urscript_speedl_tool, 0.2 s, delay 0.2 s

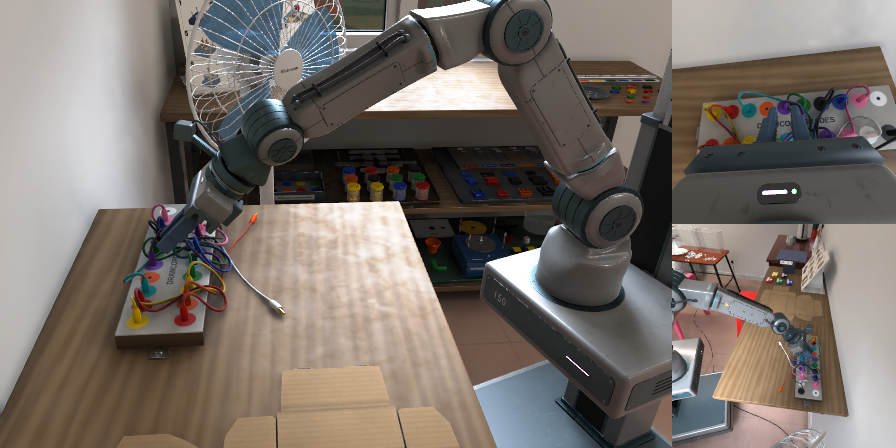R -231 476 772, -69 72 -6, -9 0 100, 19. Camera 545, 1 50 87, 100 -2 0

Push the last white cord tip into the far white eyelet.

speedl(in_tool([-0.115, -0.067, -0.115, -0.03, -1.39, 1.12]), a=5)
rq_move(212)
